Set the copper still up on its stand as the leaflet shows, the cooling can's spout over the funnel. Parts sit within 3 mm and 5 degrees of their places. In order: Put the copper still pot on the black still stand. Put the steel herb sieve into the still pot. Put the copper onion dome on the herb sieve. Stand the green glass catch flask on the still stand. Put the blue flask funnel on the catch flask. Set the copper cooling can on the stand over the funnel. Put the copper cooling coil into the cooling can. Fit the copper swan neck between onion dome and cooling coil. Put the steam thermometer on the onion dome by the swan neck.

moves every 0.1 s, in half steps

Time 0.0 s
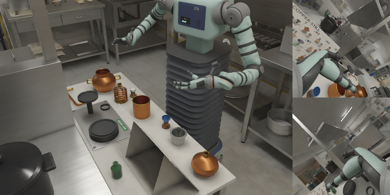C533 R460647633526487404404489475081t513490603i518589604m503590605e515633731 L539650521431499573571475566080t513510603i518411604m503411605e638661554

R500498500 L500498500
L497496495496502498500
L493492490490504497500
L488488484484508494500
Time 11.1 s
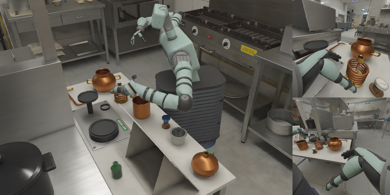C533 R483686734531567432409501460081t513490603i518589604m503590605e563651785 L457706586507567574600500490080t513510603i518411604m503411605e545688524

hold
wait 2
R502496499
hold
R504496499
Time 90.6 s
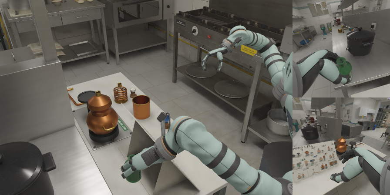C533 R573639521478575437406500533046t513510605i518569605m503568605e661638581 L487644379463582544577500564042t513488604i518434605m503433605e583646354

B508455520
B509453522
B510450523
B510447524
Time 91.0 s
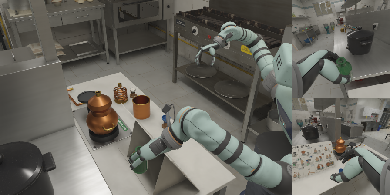C533 R567639536483575436403500526046t513510605i518569605m503568605e651638600 L492643388460582541571500570042t513488604i518434605m503433605e589646369

B510445525
B511443526
B512441527
B512439528
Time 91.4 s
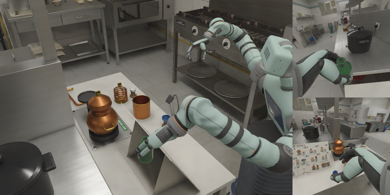C533 R560639552488575434402500518046t513510605i518569605m503568605e638638622 L497643399457582538565500576042t513488604i518434605m503433605e594646387

B512437529
B513435530
B513433531
B513432532
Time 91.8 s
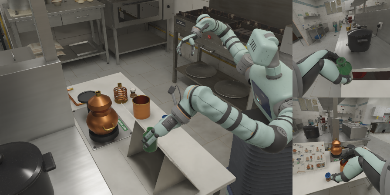C533 R549639569495575434400500509046t513510605i518569605m503568605e621638646 L501643411453582533558500581042t513488604i518434605m503433605e599646408

B513431532
Lt502483497i499512498m501507498 B514430532
B514428533
B514427533
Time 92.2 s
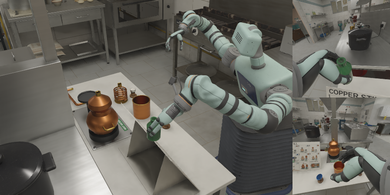C533 R536639587501575433400500498046t513510605i518569605m503568605e599638670 L504644424450582528549500587042t513489604i517435605m503433605e602646431

B514428533
B515427534
B515426534
B515426534
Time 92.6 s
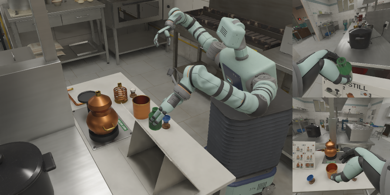C533 R522639601507575434401500489046t513510605i518569605m503568605e575638693 L505643436448582524541500591042t513489604i517435605m503433605e602646455

B514427534
B514427534
B515427533
B515427533
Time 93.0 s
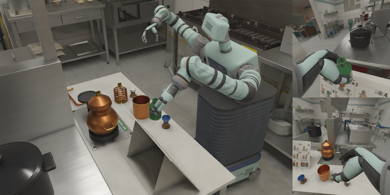C533 R503639618515575435402500478046t513510605i518569605m503568605e548638713 L506643453445582517530500595042t513489604i517435605m503433605e600646479

B514428533
B514429533
B514430532
B513431531
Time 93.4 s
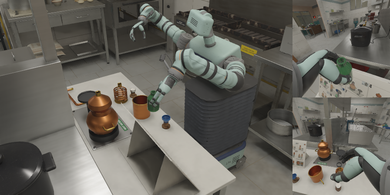C533 R487639629521574437405500469046t513510605i518569605m503568605e520638730 L504643465444582512522500598042t513489604i517435605m503433605e596646503

B513433531
B513434531
B512436530
B512437529
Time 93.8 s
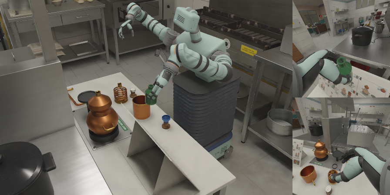C533 R467639641528574439409500459046t513510605i518569605m503568605e493638743 L502643479443582506511500599042t513489604i517435605m503433605e590646524

B512439527
B511442527
B511444526
B511446525
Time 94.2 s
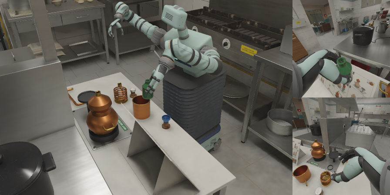C533 R453639647532574441412500453046t513510605i518569605m503568605e468638752 L499643488443582502504500600042t513489604i517435605m503433605e582646542

B510448524
Lt500483497m501506499 B509451522
B508454521
B508456520
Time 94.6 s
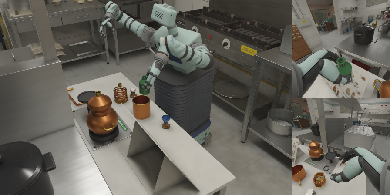C533 R437639653536574444416500446046t513510605i518569605m503568605e446638758 L496643498443582498496500600042t513489604i517435605m504433605e575646556

B508459519
L503498500 B507462518
B506465516
B506468514
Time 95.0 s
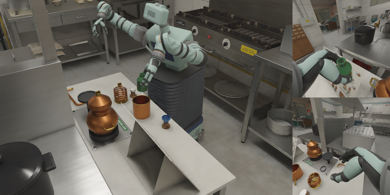C533 R426639656539574446419500442046t513510605i518569605m503568605e429638762 L493643505443582495491500600042t512489604i517435605m504433605e569646568

B505472513
B504475512
B504478510
B503482508
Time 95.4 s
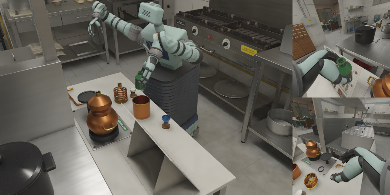C533 R419639658541574447421500439046t513510605i518569605m503568605e417638764 L491643509443582493488500599042t512489604i517435605m504433605e564646575

B503485507
B502488506
B501492504
B501496502
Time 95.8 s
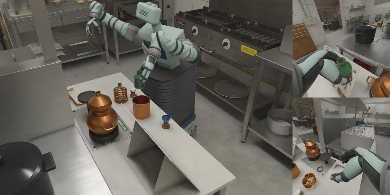C533 R416640659542574448422501438046t513510605i518569605m503568605e412638764 L490643511443582492486500599042t512489604i517435605m504433605e562646578

hold
hold
hold
hold
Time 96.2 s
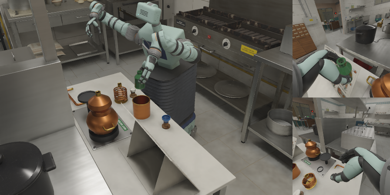C533 R416639658542575448422500438046t513510605i518569605m503568605e411638764 L490644510443582492486500599042t512489604i517435605m504433605e562646578

hold
L493504515500498500500
L483512524500494500500
L475520534500492500500
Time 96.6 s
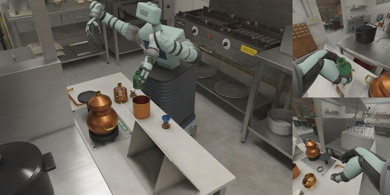C533 R416639659542575448422500438046t513510605i518569605m503568605e411638764 L487646514444582490483500599042t512489604i517435605m504433605e562647578

L469526543502490499500
L460532555502488499500e493502500
L452538563502486499500e487492502
L448544568502484499500e475484503
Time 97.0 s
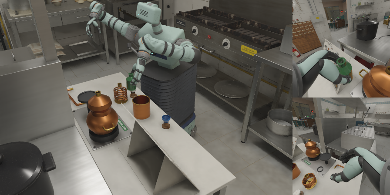C533 R416639659542575448422500438046t513510605i518569605m503568605e411638764 L478655526445582485473500596042t512489604i517435605m504433605e562647578

L444546574502482499500t502482497m500506499e465478505
L442546575502482499500e454474508
L442546575502482499500e442468511
Re497502495 L442546575502484499500e434466517
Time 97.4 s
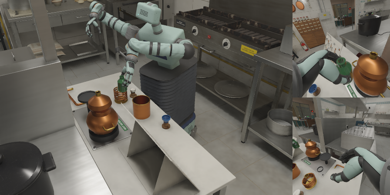C533 R416639659542575448422500438046t513510605i518569605m503568605e411638764 L464666542449583478460499592042t513489604i517435605m504433605e553641580

Re498500497 L444544574502484499500e426468523
L444544574503482498500e416472530
L444544574503482498500e409480534
L442544575502482499500e404488541
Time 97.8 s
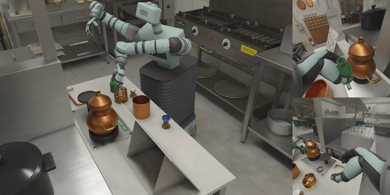C533 R416639659542575448422500438046t513510605i518569605m503568605e411638764 L451677558453584472448499585042t513489604i517435605m504433605e536634586

L442546575502482499500e401502543
L443546572502482499500
L447550571502484499500
L455564561500486500500e420534546
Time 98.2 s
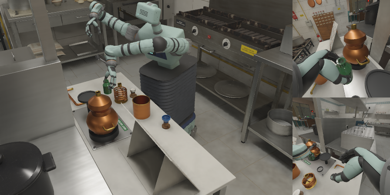C533 R415639659542574448422500438046t513510605i518569605m503568605e411638764 L439689573458584467437499577042t513489604i517435605m504433605e516636596

L463576548500488500500e429544542
L472580540502492499500
L477578533500494500500
L484570526501494502500
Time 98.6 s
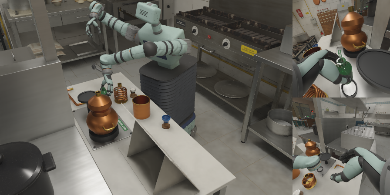C533 R415639659542574448422500438046t513510605i518569605m503568605e411638764 L432707581461585464431499573042t513489604i517435605m504433605e503646604

L489558520501496502500
L495544511500498500500e479530519
L499530506
L502514503
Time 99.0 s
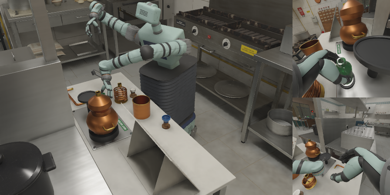C533 R415639659542574448422500438046t513510605i518569605m503568605e411638764 L430717583462585463430499571042t513489604i517435605m504433605e499653608

L504504502
hold
L503496500
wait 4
L504496499
hold
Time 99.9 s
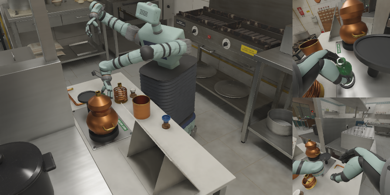C533 R415639659542574448422500438046t513510605i518569605m503568605e411638764 L430717583462585464430499572042t513489604i517435605m504433605e499654608

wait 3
L504498499
L504500499
L503502498
L503502498
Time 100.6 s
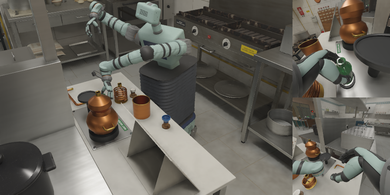C533 R416639659542574448422500438046t513510605i518569605m503568605e411638764 L431718583462585464430499572042t513489604i517435605m504433605e499654607

L503504500
L504508502
L504508502
L503508500
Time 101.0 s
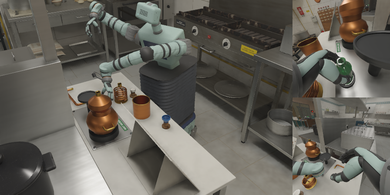C533 R415639659542574448422500438046t513510605i518569605m503568605e411638764 L431720583462585464430499572042t513489604i517435605m504433605e499656607

L503506500
L503504500
L504502499
L504500499
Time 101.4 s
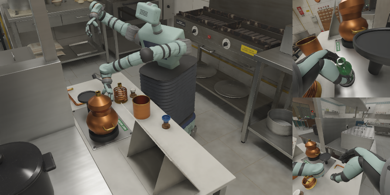C533 R415639659542574448422500438046t513510605i518569605m503568605e411638764 L431722583462585464430499572042t513489604i517435605m504433605e498657608

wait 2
Lt500490499i500506499m500503499
L503498500t500499500i500501500m500501500
Lt500501500i500499500m500499500
Lt500501500i500498500m500498500
Lt500502500i500498500m500497500
Lt500502500i500497500m500497500
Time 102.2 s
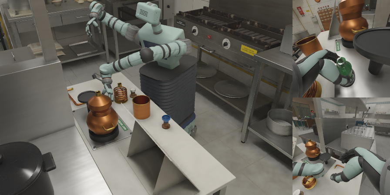C533 R415639659542574448422500438046t513510605i518569605m503568605e411638764 L431722583462585464430499572047t513491604i518432605m504430605e498657608

Lt500508500i500492500m500493500
Lt500509500i500489500m500491500
hold
hold
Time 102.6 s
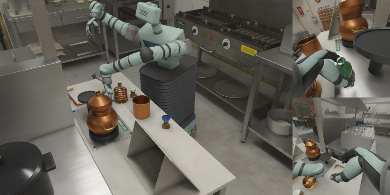C533 R416639659542574448422500438046t513510605i518569605m503568605e411638764 L431722583462585464430499572066t513500605i518421605m503422605e498657607

hold
hold
L504490502
L508476504
L512458506
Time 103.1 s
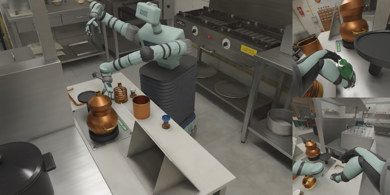C533 R415639659542574448422500438046t513510605i518569605m503568605e411638764 L431719583462585464430499572067t513501604i518421605m503421605e499655607

L519444509
L534438500502496499500
L557442484502490499500
L575452472502488499500
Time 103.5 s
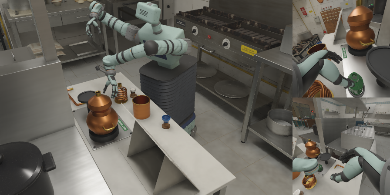C533 R415639659542574448422500438046t513510605i518569605m503568605e411638764 L438708583463585463428499569067t513501604i518421605m503421605e505644603

L587460463502486499500
L592466457502484499500
L592472457500484497500
L594478456500484497500
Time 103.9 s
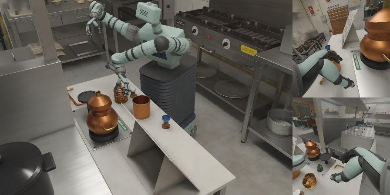C533 R416639659542574448422500438046t513510605i518569605m503568605e411638764 L460700573468585459420499561067t513501604i518421605m503421605e519635594

L595484455502482499500e568490464
L597490457502482499500
L597496457500484497500
L595498455500484497500
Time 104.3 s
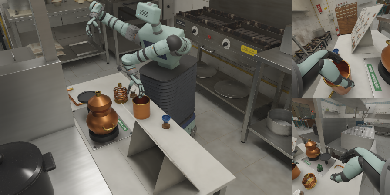C533 R416639659542574448422500438046t513510605i518569605m503568605e411638764 L481699563473586456414499551067t513501604i518421605m503421605e536632587

L595500455500484497500
L597502457500484497500
L597504457502482499500
L594504456502482499500
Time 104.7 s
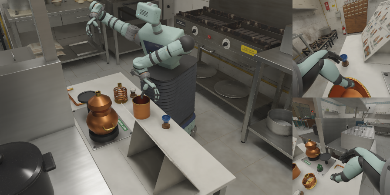C533 R416639659542574448422500438046t513510605i518569605m503568605e411638764 L502700553479586454408499540067t513501604i518421605m503421605e553631584

L592506457500484497500
L586510462500486497500
L575514467499488498500
L562514473500490500500
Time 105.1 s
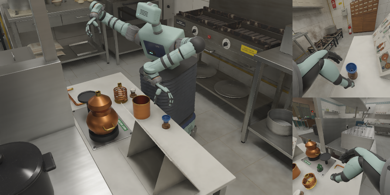C533 R416639659542574448422500438046t513510605i518569605m503568605e411638764 L519703545484587453405499530067t513501604i518421605m503421605e567633583

L547510479500492500500
L532508487499494498500
L515502494
L504498499
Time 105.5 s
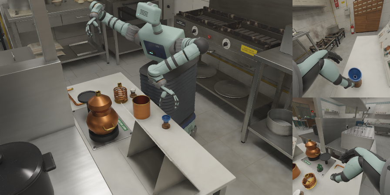C533 R416639659542574448422500438046t513510605i518569605m503568605e411638764 L525705542486587452404500527067t513501604i518421605m503421605e572635583

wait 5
L500496503
hold
hold
hold
